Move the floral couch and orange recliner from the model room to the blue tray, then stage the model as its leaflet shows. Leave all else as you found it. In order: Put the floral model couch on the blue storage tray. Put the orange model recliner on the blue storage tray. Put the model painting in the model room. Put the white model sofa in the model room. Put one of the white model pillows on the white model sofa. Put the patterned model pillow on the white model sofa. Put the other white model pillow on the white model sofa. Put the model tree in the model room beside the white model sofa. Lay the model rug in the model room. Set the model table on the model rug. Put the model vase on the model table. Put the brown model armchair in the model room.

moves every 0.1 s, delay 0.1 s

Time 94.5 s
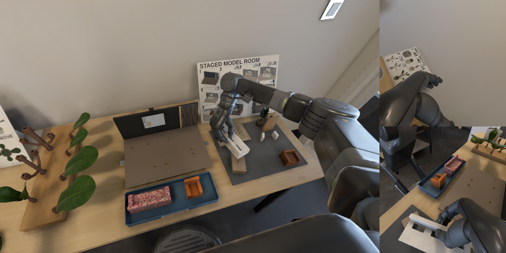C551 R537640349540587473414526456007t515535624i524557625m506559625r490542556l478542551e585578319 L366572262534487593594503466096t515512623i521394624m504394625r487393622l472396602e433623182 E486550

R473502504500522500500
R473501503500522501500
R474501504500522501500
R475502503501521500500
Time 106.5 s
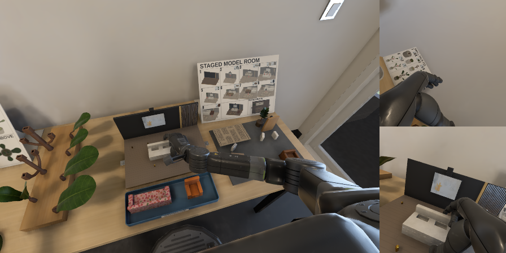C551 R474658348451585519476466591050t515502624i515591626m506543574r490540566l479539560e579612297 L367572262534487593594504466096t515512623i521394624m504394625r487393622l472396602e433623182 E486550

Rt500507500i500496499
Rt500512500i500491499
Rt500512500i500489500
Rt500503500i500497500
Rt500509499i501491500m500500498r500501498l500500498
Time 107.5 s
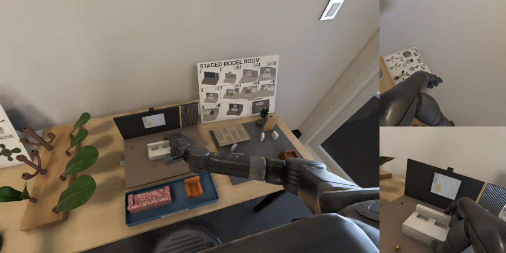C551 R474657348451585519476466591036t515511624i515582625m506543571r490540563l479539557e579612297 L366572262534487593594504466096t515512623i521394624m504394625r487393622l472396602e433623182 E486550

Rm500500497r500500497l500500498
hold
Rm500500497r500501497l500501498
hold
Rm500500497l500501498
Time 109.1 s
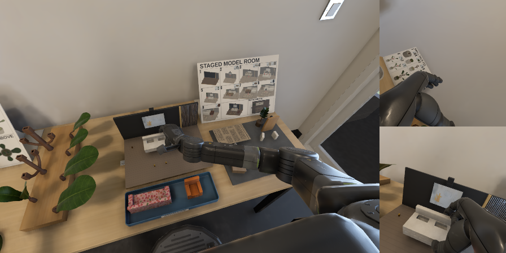C551 R467650357451585519475466591036t514512624i515581625m506545562r490542556l478542551e571608305 L367572262534487593594503466096t515512623i521394624m504394625r487393622l472396602e433623182 E486550

R491511512
R497510504
hold
hold
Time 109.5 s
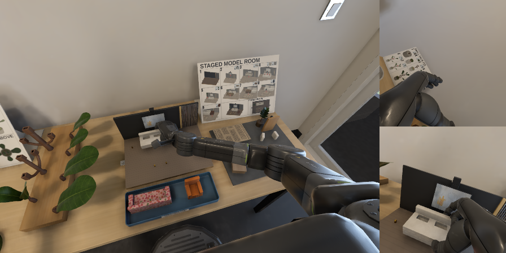C551 R463654361451585519475466591036t514512624i515581625m506545562r490542556l478542551e567609305 L367572262534487593594503466096t515512623i521394624m504394625r487393622l472396602e433623182 E486550

Rt503524496i502479497r500501500
hold
hold
hold
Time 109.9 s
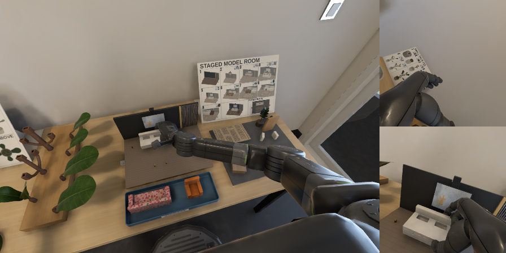C551 R463654361451585519475466590036t515512624i515581625m506545562r490543556l478542551e567609305 L367572262534487593594503466096t515512623i521394624m504394625r487393622l472396602e433623182 E486550

R501499500
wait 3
R501499501499499500500
R501498502496499499500
R501498503494499499500
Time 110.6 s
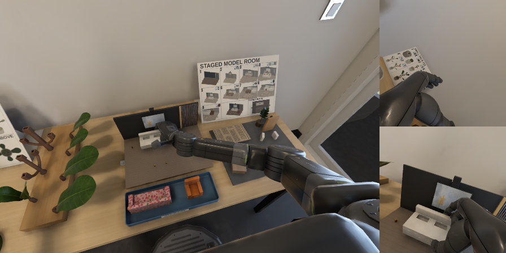C551 R463654361451586517474467591036t515512624i515581625m506545562r490543556l478542551e567608306 L367572262534487593594503466096t515512623i521394624m504394625r487393622l472396602e433623182 E486550

R500498503494500498500
R500499503494500498500
R500499503494500498500
R501500503495499499500
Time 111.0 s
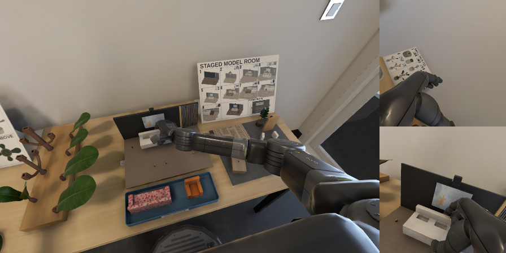C551 R463653361453588510473475593036t515512624i515581625m506545562r490543556l478542551e566605309 L367572262534487593594503466096t515512623i521394624m504394625r487393622l472396602e433623182 E486550

R501502502e499494506
R501504501499500500500
R501505500
R501506500
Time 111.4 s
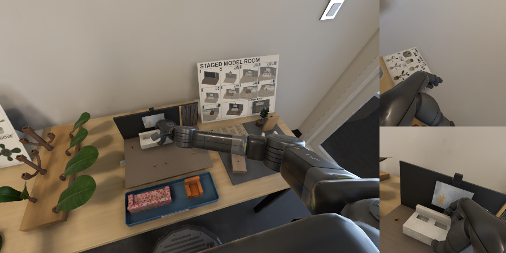C551 R463655362454588508473478594036t515512624i515581625m506545562r490543556l478542551e566603310 L367572262534487593594503466096t515512623i521394624m504394625r487393622l472396602e433623182 E486550

R501506501
R500504501
hold
hold
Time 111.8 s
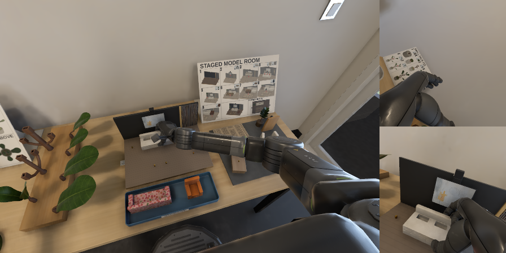C551 R463657362454588508473478594036t515512624i515581625m506545562r490543556l478542551e565605310 L367572262534487593594503466096t515512623i521394624m504394625r487393622l472396602e433623182 E486550

R501500500
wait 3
Rt501512499i501489499
Rt500499500i500499500
Ri500501500
Rt500499500i500501500
Rt500499500i500502500
R501500501t500498500i500502500
Rt500495500i500505500m500499504r500498503l500499503
Ri500503500m500498507r500497504
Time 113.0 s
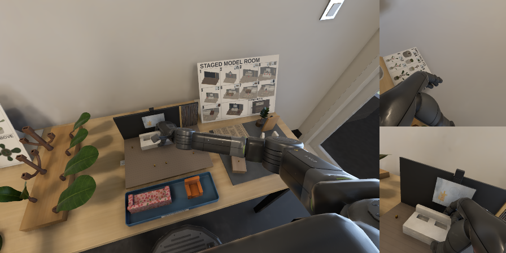C551 R463657362454588508473478594042t515508624i515586625m506545563r490543557l478541551e566605310 L367572262534487593594503466096t515512623i521394624m504394625r487393622l472396602e433623182 E486550

Rt500497500m500499508r500498507l500498506
Rm500499507
R501494501m500500505r500500504l500500503
R501485501r500500502l501500502
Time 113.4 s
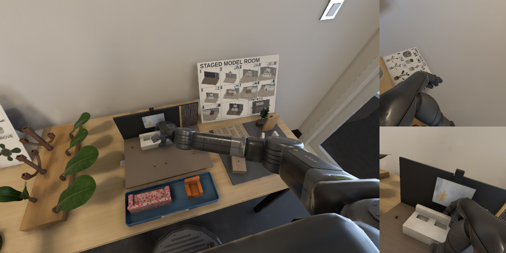C551 R463656362454588508473478594045t515505624i515588625m506543573r490540564l478539557e566605310 L367572262534487593594503466096t515512623i521394624m504394625r487393622l472396602e433623182 E486550

R501472501r500500502
R500461501m500500501e507482512
R500455501r500500501l500500501e507478515
R501451501l500500501
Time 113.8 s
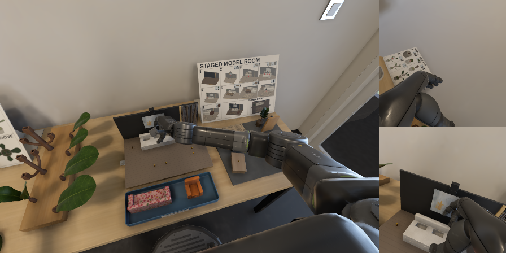C551 R463646362454588508473477594045t515505624i515588625m506543574r490540565l479539558e567602312 L367572262534487593594503466096t515512623i521394624m504394625r487393622l472396602e433623182 E486550

R501454500
R501457501
R500469501
R500483501
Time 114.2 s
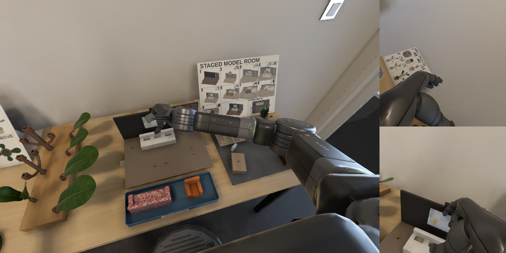C551 R463629362454588508473477594045t515505624i515588625m506543574r490540566l479539559e570594317 L367572262534487593594503466096t515512623i521394624m504394625r487393622l472396602e433623182 E486550

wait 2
R501500501
R502500501t499502500i500496500
R505499501t499508500i500491500
R508499501t500511500i500488500
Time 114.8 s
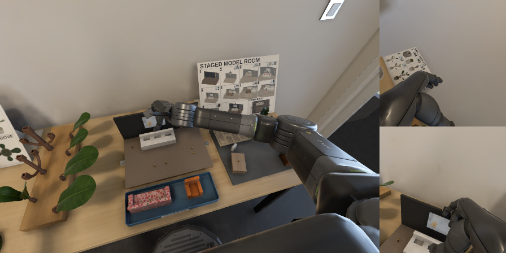C551 R463627362454588508473478594044t515506624i515587625m506543574r490540566l479539559e570592318 L367572262534487593594503466096t515512623i521394624m504394625r487393622l472396602e433623182 E486550

R507499501t500511500i500495500
Rt500503500i500496500
Rt500502500
Rt500498500i500499500
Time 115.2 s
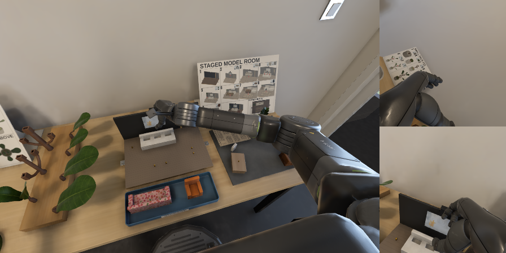C551 R465627362454588508473478594028t515516625i515576625m506543574r490540566l479539559e572592317 L367572262534487593594503466096t515512623i521394624m504394625r487393622l472396602e433623182 E486550

Rt501506499i501493499m500500499r500500499
Rt500501500i500499500m500501500r500500501
R501498501t501510499i501491499m500500499r500500499l500500499
R502496502501499500500t500499501i500503501m500500501r500500501l500500501
R502493503502499500500t500499500e501504497
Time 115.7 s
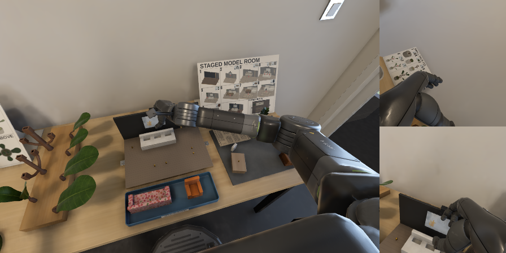C551 R465626362454588508473478594020t515522624i516570625m506543574r490540566l478539559e572592318 L367572262534487593594503466096t515512623i521394624m504394625r487393622l472396602e433623182 E486550

R504492505503498500500e502510493
R506490507504499500500e502514490
R509488510505499500500t500499500e503516489
R513486512506499500500e503518487
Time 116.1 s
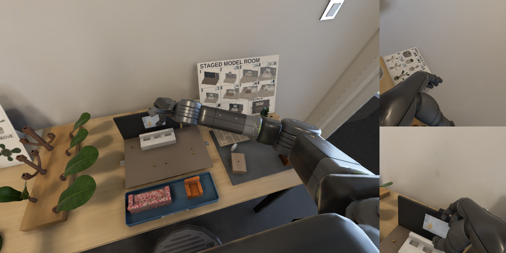C551 R466624364454588510471474592025t515519624i515575626m506543575r490540566l478539560e572595316 L367572262534487593594503466096t515512623i521394624m504394625r487393622l472396602e433623182 E486550

R519487515506499499500e504520484
R526486518508500498500e505521481
R533488520508502497500e506523478
R540491522509503496500e507524476
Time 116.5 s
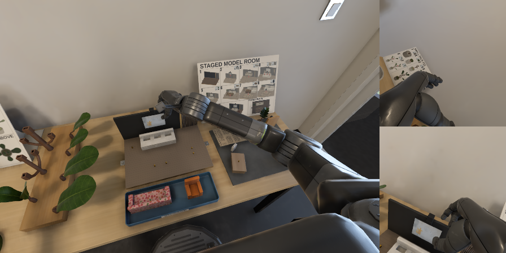C551 R474618370455588518470466589026t515518624i515575626m506543575r490540566l478539560e574604308 L367572262534487593594504466096t515512623i521394624m504394625r487393622l472396602e433623182 E486550

R549494524509504494500e507524474
R558497525509505492500e508523472
R567500523509506490500e509522470
R576504521509508488500e510521467
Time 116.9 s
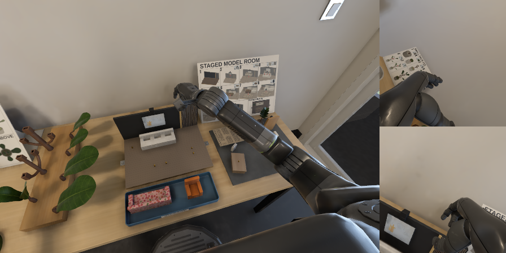C551 R493616379463588530471458586026t515518624i515575626m506543575r490540566l478539560e578612298 L367572262534487593594503466096t515512623i521394624m504394625r487393622l472396602e433623182 E486550

R582508517508508486500e510520466
R589511513506509484500e510518465
R593514508504510482500e510516465
R594515502503510481500e510513466
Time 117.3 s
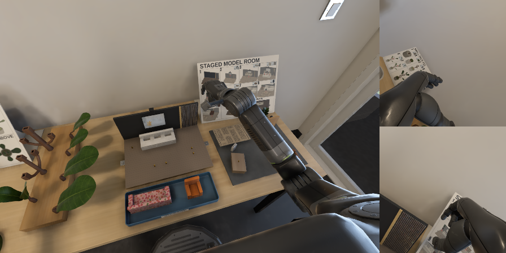C551 R525619385483589542472455585026t515518624i515575626m506543575r490540566l478539560e582619285 L366572262534487593594504466096t515512623i521394624m504394625r487393622l472396602e433623182 E486550

R594515496502510480500e510511466
R592514490501509480500e510509467
R588513485500509481500e510507468
R583511481498508481500e509506470
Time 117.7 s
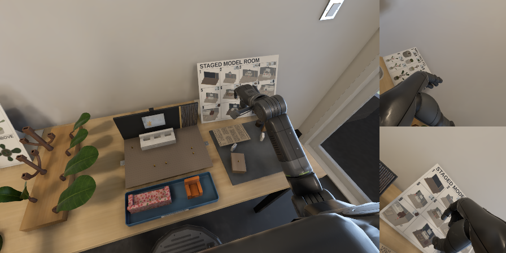C551 R556624384507589545472459587026t515518624i515575626m506543575r490540566l478539560e585622275 L366572262534487593594504466096t515512623i521394624m504394625r487393622l472396602e433623182 E486550

R574509479497507482500e507504474
R565506479497506484500e506503477
R555505480497505486500e505502480
R545503483497505489500e505501484
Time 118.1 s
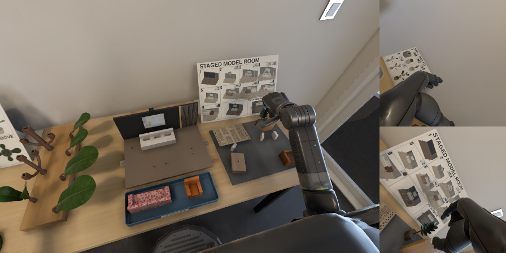C551 R589627375533585540472468591026t515518624i515575626m506543575r490540566l478539560e589624263 L366572262534487593594504466096t515512623i521394624m504394625r487393622l472396602e432623183 E486550

R535502486498504491500e503500488
R522500491498503494500e502500492
R512500495499501496500e501500495
hold
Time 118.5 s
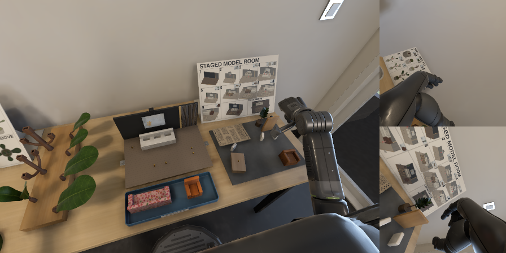C551 R601628370543582537473473592026t515518624i515575626m506543575r490540566l478539560e590624260 L366572262534487593594504466096t515512623i521394624m504394625r487393622l472396602e432623183 E486550

hold
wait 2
R499500501
R498500501
hold
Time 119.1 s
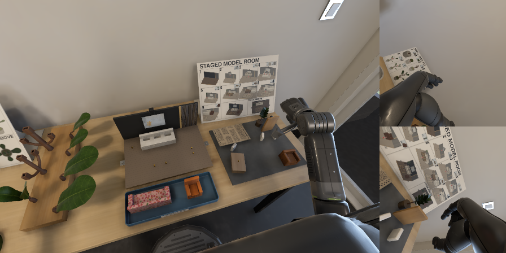C551 R603628370545582536472474593026t515518624i515575626m506543575r490540566l478539560e590624260 L366572262534487593594504466096t515512623i521394624m504394625r487393622l472396602e432623183 E486550

hold
R499500501
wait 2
R500510501
R500520501
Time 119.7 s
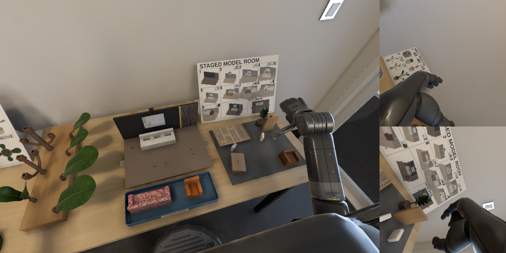C551 R602628370545582536472474593026t515518624i515575626m506543575r490540566l478539560e589624260 L366572262534487593594504466096t515512623i521394624m504394625r487393622l472396602e432623183 E486550

R499529500
R499531500
R499533500
R499533500
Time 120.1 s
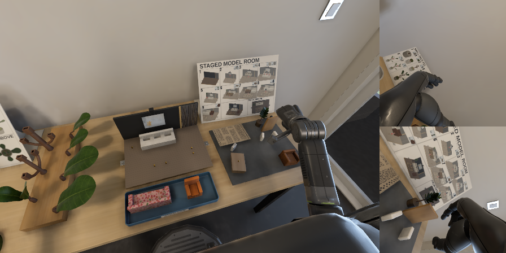C551 R602640370545582536473474593026t515518624i515575626m506543575r490540566l478539560e586626256 L366572262534487593594504466096t515512623i521394624m504394625r487393622l472396602e432623183 E486550

R499533500
R500533500
R500532501500499500500
R500529501
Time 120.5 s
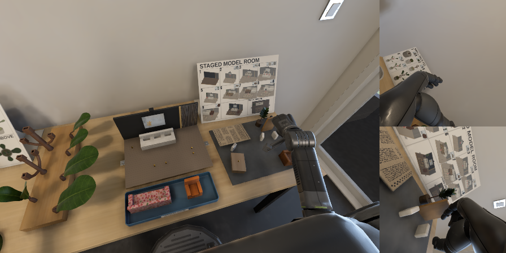C551 R602652370545582536472474593026t515518624i515575626m506543575r490540566l478539560e584627254 L366572262534487593594504466096t515512623i521394624m504394625r487393622l472396602e432623183 E486550

R499525501
R499519500
R499511501
hold
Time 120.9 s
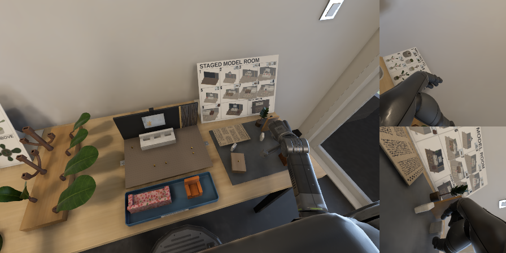C551 R602660369544582537472474592026t515518624i515575626m506543575r490540566l478539560e583628253 L366572262534487593594504466096t515512623i521394624m504394625r487393622l472396602e432623183 E486550

R500500501
hold
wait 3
R501500501
hold
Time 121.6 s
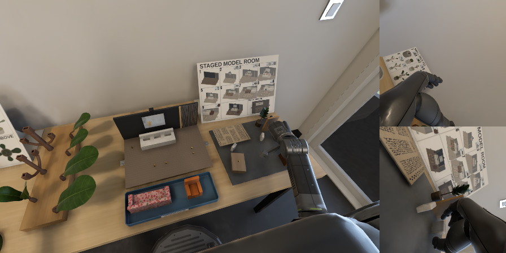C551 R602660369544582537472474592026t515518624i515575626m506543575r490540566l478539560e583628253 L366572262534487593594504466096t515512623i521394624m504394625r487393622l472396602e432623183 E486550

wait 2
Rt500503500i500497500
Rt500509500i500491500
Rt500503500i500495500l500500499
Rt500506499i500494499m500500499r500500499
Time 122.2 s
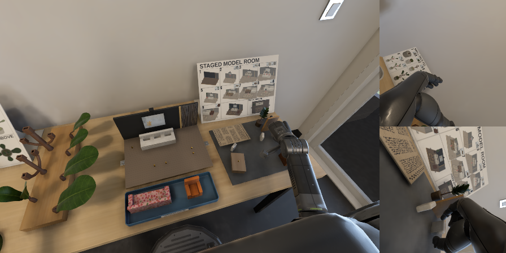C551 R602661369544582537472474592021t515521624i515572626m506543575r490540566l478539560e583628253 L366572262534487593594504466096t515512623i521394624m504394625r487393622l472396602e432623183 E486550

Rt501510498i501490497m500500497r500500497l501500497
Rt501514497i501487496
Ri501488497m500500497r500500497l501501497
Rm500500497r500500497l501500497
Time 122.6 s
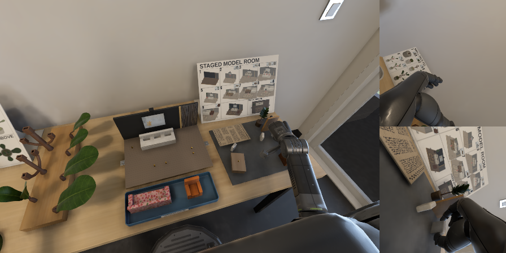C551 R602661369544582537472474592014t515526624i515567625m506543572r490540564l479539557e583628253 L366572262534487593594504466096t515512623i521394624m504394625r487393622l472396602e432623183 E486550

Rm500500497r500500497l500500498
Rm500500497r500500497l500500498
Rm500500497r500500497l500500498
hold
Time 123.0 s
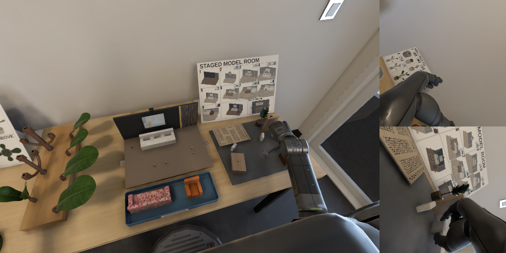C551 R602660369544582537472474592014t515526624i515567625m507544568r490540560l479540554e583628253 L366572262534487593594504466096t515512623i521394624m504394625r487393622l472396602e432623183 E486550

R500493501m500500497r500501497l500501498
R500482501
R497467501
R493455500499498500500m500501498r499501499l500501499
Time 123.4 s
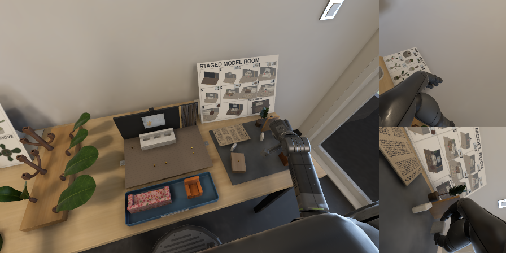C551 R602657369544582537472474592014t515526624i515567625m507544565r490541557l479541552e583627253 L366572262534487593594504466096t515512623i521394624m504394625r487393622l472396602e432623183 E486550

R483450499500494499500e512495503
R471453498500489498500e513494502
R457464497500485497500t500512497m500501499r500502499
R448477496500481497500
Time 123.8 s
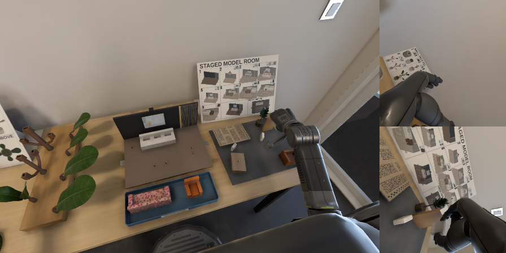C551 R592637369541581542460474588015t515526624i515567625m507545563r490542556l478542551e588625254 L366572262534487593594504466096t515512623i521394624m504394625r487393622l472396602e432623183 E486550

R443492496501479497500
R442501496501479497500
R441505496501478497500
R442506496501478497500
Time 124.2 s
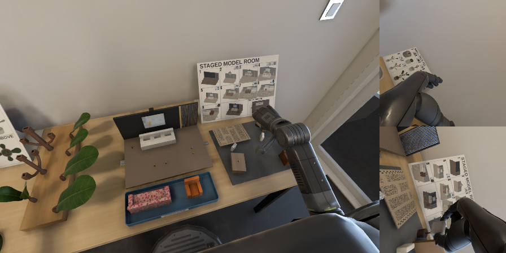C551 R570636367532579553437476574015t515526624i515567625m507545563r490543556l478542551e591623254 L366572262534487593594504466096t515512623i521394624m504394625r487393622l472396602e432623183 E486550

R441506496501478497500e504497507
R441506496501478497500e501498511
R441506496501479498500e501498514
R442506496502478498500e502497517
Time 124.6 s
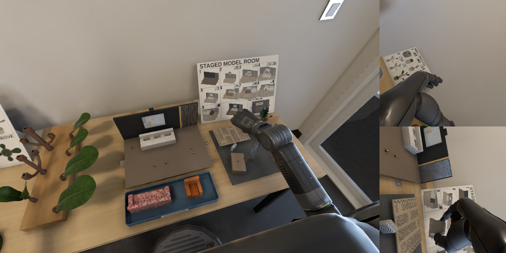C551 R551638366521577560420478556015t515526624i515567625m507545563r490543556l478542551e592623256 L366572262534487593594504466096t515512623i521394624m504394625r487393622l472396602e432623183 E486550

R442506496502478498500e501497520
R442506496502478498500
R443507496502479498500
R442506497502479498500
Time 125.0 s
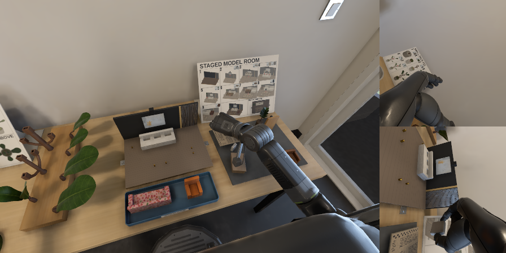C551 R525640364504574567406480528015t515526624i515567625m507545563r490543556l478542551e591622266 L366572262534487593594504466096t515512623i521394624m504394625r487393622l472396602e432623183 E486550

R443506497503478498500
R443506497503478498500
R443506497503478499500e485495532
R442506497503478499500e479496533
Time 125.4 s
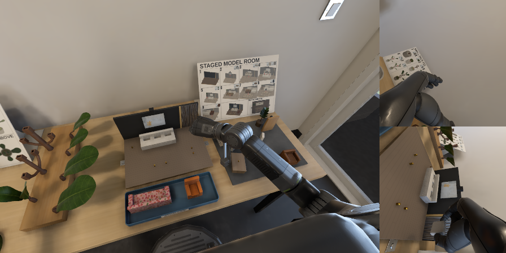C551 R506643362490572569402483504015t515526624i515567625m507545563r490543556l478542551e589620274 L366572262534487593594504466096t515512623i521394624m504394625r487393622l472396602e433623182 E486550

R443505497503479499500e477495532
R445506497502480499500e475494533
R452506500502482499500e475494529
R463509504502486499500
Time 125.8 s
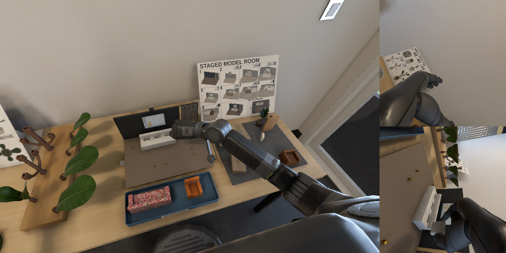C551 R482645360471570565405485474015t515526624i515567625m507545563r490543556l478542551e578618289 L367572262534487593594503466096t515512623i521394624m504394625r487393622l472396602e433623182 E486550

R475511509501491500500
R486512513
R494510513
hold
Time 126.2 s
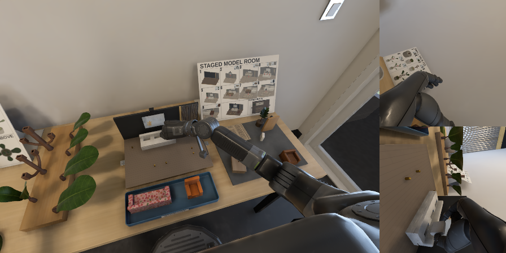C551 R475649363466569564407485466015t515526624i515567625m507545563r490543556l478542551e573617294 L367572262534487593594503466096t515512623i521394624m504394625r487393622l472396602e433623182 E486550

R500501503500500500500
hold
hold
R500501501500501499500
R499502502501502498500
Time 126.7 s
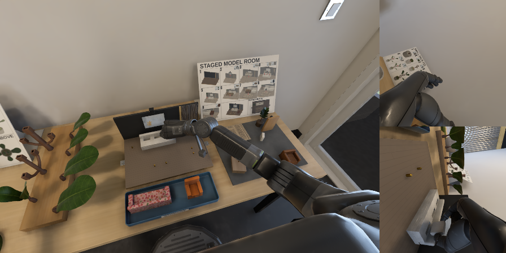C551 R475650365466569564407486466015t515526624i515567625m507545563r490543556l478542551e571617295 L367572262534487593594503466096t515512623i521394624m504394625r487393622l472396602e433623182 E486550

R498503502501504497500
R498504501501505496500
R499504501
R500504501500502498500
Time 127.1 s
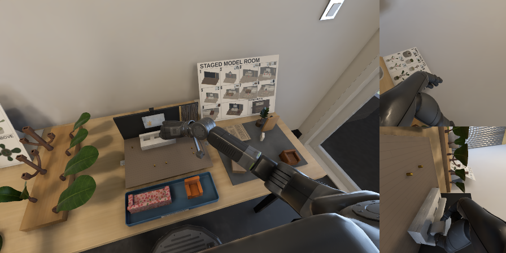C551 R474651365473570566405490471015t515526624i515567625m507545563r490543556l478542551e569618294 L367572262534487593594503466096t515512623i521394624m504394625r487393622l472396602e433623182 E486550

hold
R500502501
R500501500
R500501499
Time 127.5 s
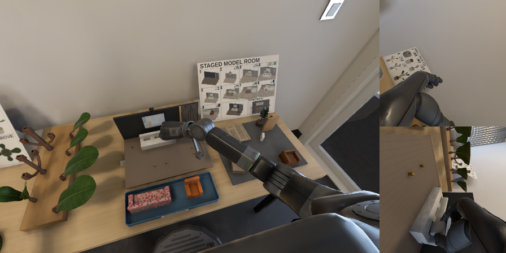C551 R474652365474570566404491472015t515526624i515567625m507545563r490543556l478542551e569618293 L367572262534487593594503466096t515512623i521394624m504394625r487393622l472396602e433623182 E486550

R500500498
hold
R501500500499500501500
R501500501496500501500
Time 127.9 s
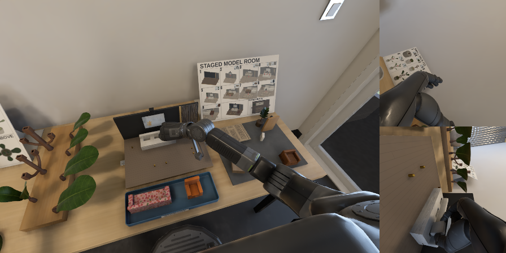C551 R474652364474570566405491472015t514526624i515567625m507545563r490543556l478542551e569618293 L367572262534487593594503466096t515512623i521394624m504394625r487393622l472396602e433623182 E486550

R501501503492500501500
R501501506488499501500
R501501507486499502500
R501502507486499502500
